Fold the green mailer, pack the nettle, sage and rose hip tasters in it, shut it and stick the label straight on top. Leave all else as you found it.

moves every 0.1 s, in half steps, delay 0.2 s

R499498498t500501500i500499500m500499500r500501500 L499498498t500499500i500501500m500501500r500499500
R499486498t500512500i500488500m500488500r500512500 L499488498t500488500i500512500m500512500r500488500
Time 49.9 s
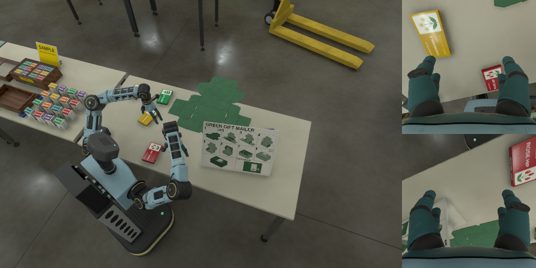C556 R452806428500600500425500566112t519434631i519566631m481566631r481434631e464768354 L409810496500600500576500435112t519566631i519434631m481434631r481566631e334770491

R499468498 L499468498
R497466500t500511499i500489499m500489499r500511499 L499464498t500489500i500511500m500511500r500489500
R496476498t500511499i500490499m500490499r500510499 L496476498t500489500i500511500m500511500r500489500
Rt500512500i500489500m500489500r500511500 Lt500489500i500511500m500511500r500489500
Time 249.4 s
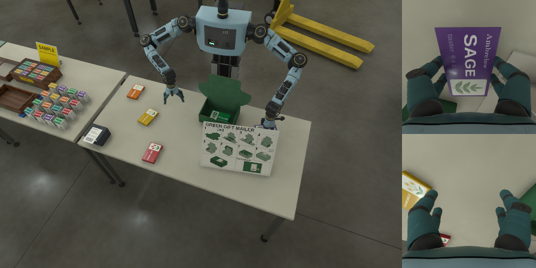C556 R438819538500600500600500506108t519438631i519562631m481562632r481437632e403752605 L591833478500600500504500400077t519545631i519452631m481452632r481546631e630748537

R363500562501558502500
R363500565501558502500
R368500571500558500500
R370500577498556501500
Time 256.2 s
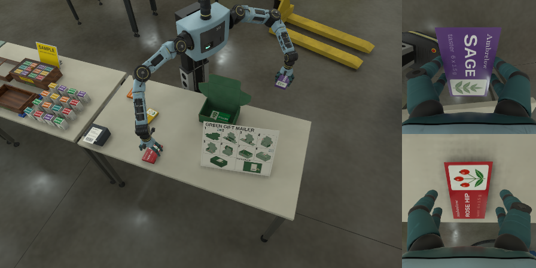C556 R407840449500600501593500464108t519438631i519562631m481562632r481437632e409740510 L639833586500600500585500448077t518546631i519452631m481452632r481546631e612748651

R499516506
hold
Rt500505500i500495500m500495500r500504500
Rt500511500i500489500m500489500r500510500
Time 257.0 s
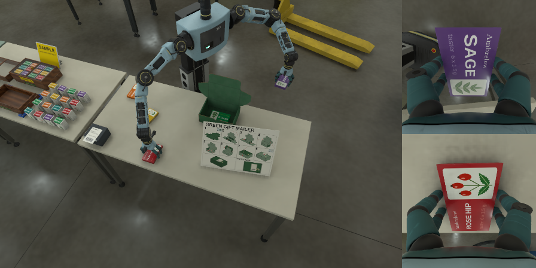C556 R407845450500600500593500464086t519449631i519551631m481551631r481447631e411743510 L639833586500600500585500448077t518546631i519452631m481452632r481546631e612748651

Rt500502500i500499500m500499500r500501500
Rt500507501i500491501m500491501r500508501
Rt500513500i500483500m500483500r500517500
Rt500517500i500476499m500476499r500523499
Rr500521499
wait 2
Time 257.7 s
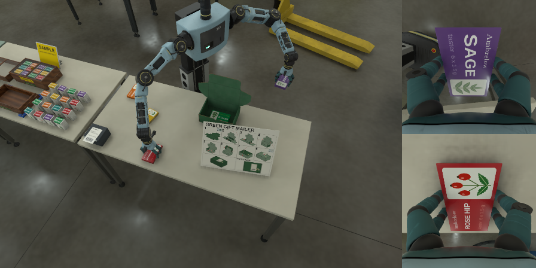C556 R407845450500600500593500464078t519454631i519547631m481547631r481453631e411743510 L639833586500600500585500448077t518546631i519452631m481452632r481546631e612748651

R501458502
R501420502
R498392501
R500386503
R500384503
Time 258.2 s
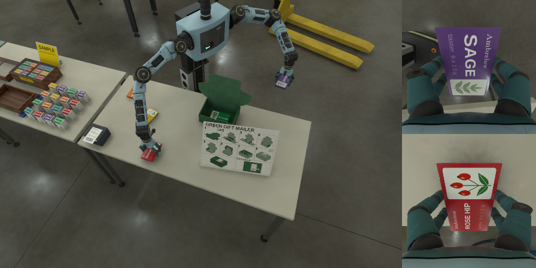C556 R407837449500600500593500464078t519454631i519547631m481547631r481453631e409738511 L639833586500600500585500448077t518546631i519452631m481452632r481546631e612748651

R498390501
R498422501
hold
hold
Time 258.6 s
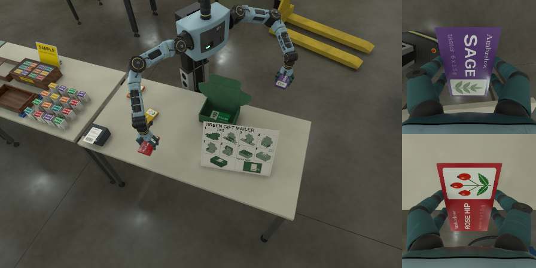C556 R407818450500600500593500464078t519454631i519547631m481547631r481453631e404725515 L639833586500600500585500448077t518546631i519452631m481452632r481546631e612748651

hold
hold
hold
B500502495
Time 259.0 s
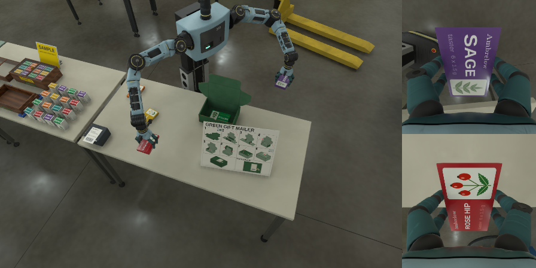C556 R407815449500600500593500464078t519454631i519547631m481547631r481453631e403722516 L639833586500600500585500448077t518546631i519452631m481452632r481546631e612748651

B501506487
B503510478
B504513469
B505517460
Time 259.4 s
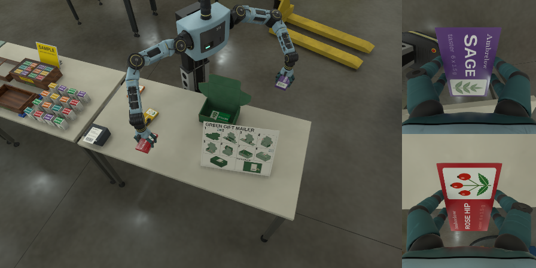C556 R404816452500600500592500462078t519454631i519547631m481547631r481453631e402723518 L639833583500600500584500445077t518546631i519452631m481452632r481546631e613748649

B506521452
B507524445
B508526438
B508529432
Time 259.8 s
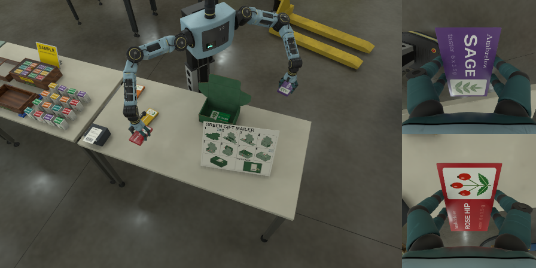C556 R392816468500600500587500450078t519454631i519547631m481547631r481453631e399723532 L642833567500600500576500435077t518546631i519452631m481452632r481546631e624748637

B509531428
B510533424
B511534421
B511534420
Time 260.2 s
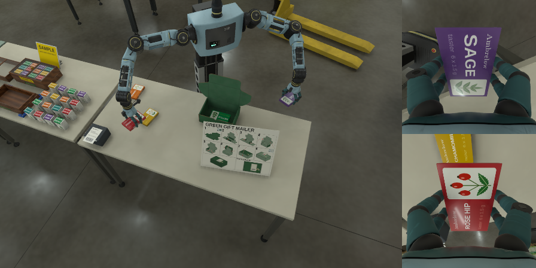C556 R378815497500600500574500433078t519454631i519547631m481547631r481453631e398723557 L643833541500600500561500421077t518546631i519452631m481452632r481546631e639748615

B511534420
R501498502 B511534420
B510534421
B510532424
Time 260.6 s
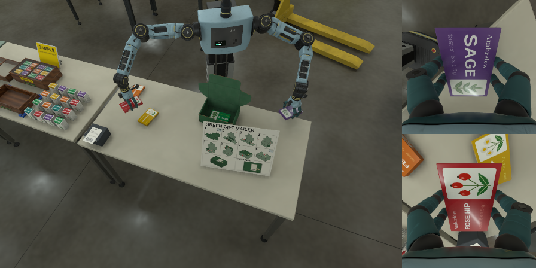C556 R368815532500600500556500417078t519454631i519547631m481547631r481453631e402723586 L636833511500600500540500408077t518546631i519452631m481452632r481546631e651748583

B509531428
B509529432
B508526438
B507523445
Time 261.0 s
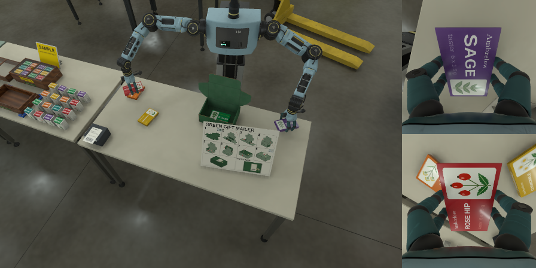C556 R369815571500600500533500406078t519454631i519547631m481547631r481453631e416722617 L622833483500600500515500401077t518546631i519452631m481452632r481546631e654748545

B506521452
B505518460
B503513469
B502509478
